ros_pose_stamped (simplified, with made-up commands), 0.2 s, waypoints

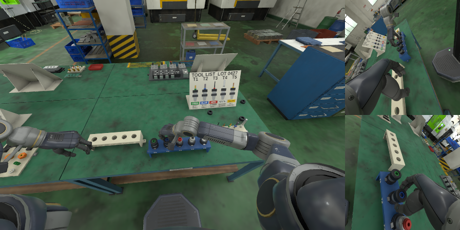R 425 -6 143, 0 -1 -100, 62 79 -1, 46, tips 15 17 125, 23 77 126, 6 77 126, -10 41 63, -21 39 57. L 341 374 253, 0 0 -100, -25 97 0, 40, tips 15 -19 124, 24 -74 125, 7 -74 125, -10 -40 66, -21 -39 60. Base. Camera 110 -6 740, 64 -6 -77, -9 -100 0
right_pose: {position: {x: 0.4251, y: -0.0058, z: 0.1430}, orientation: {x: -0.327, y: -0.945, z: 0.007, w: 0.000}}
right_gripper: {position: 0.0456}
right_thumb: {thumb_x: 0.0148, thumb_y: 0.0166, thumb_z: 0.1246}
right_index: {index_x: 0.0233, index_y: 0.0771, index_z: 0.1256}
right_middle: {middle_x: 0.0060, middle_y: 0.0773, middle_z: 0.1257}
right_ring: {ring_x: -0.0102, ring_y: 0.0414, ring_z: 0.0632}
right_little: {little_x: -0.0213, little_y: 0.0390, little_z: 0.0568}
left_pose: {position: {x: 0.3409, y: 0.3737, z: 0.2533}, orientation: {x: 0.127, y: -0.992, z: 0.000, w: 0.000}}
left_gripper: {position: 0.0399}
left_thumb: {thumb_x: 0.0146, thumb_y: -0.0194, thumb_z: 0.1240}
left_index: {index_x: 0.0235, index_y: -0.0743, index_z: 0.1254}
left_middle: {middle_x: 0.0066, middle_y: -0.0745, middle_z: 0.1254}
left_ring: {ring_x: -0.0095, ring_y: -0.0404, ring_z: 0.0664}
left_little: {little_x: -0.0210, little_y: -0.0387, little_z: 0.0598}
base: {forward: 0.0000, left: 0.0000, turn_left: 0.000}

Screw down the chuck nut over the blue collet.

right_pose: {position: {x: 0.4263, y: -0.0054, z: 0.1435}, orientation: {x: -0.158, y: -0.987, z: 0.003, w: 0.001}}
right_gripper: {position: 0.0455}
right_thumb: {thumb_x: 0.0146, thumb_y: 0.0168, thumb_z: 0.1246}
right_index: {index_x: 0.0238, index_y: 0.0767, index_z: 0.1257}
right_middle: {middle_x: 0.0058, middle_y: 0.0773, middle_z: 0.1257}
right_ring: {ring_x: -0.0102, ring_y: 0.0412, ring_z: 0.0647}
right_little: {little_x: -0.0206, little_y: 0.0386, little_z: 0.0583}
left_pose: {position: {x: 0.3410, y: 0.3739, z: 0.2532}, orientation: {x: 0.126, y: -0.992, z: 0.000, w: 0.000}}
left_gripper: {position: 0.0402}
left_thumb: {thumb_x: 0.0147, thumb_y: -0.0190, thumb_z: 0.1240}
left_index: {index_x: 0.0236, index_y: -0.0739, index_z: 0.1254}
left_middle: {middle_x: 0.0067, middle_y: -0.0744, middle_z: 0.1254}
left_ring: {ring_x: -0.0096, ring_y: -0.0405, ring_z: 0.0659}
left_little: {little_x: -0.0213, little_y: -0.0391, little_z: 0.0594}
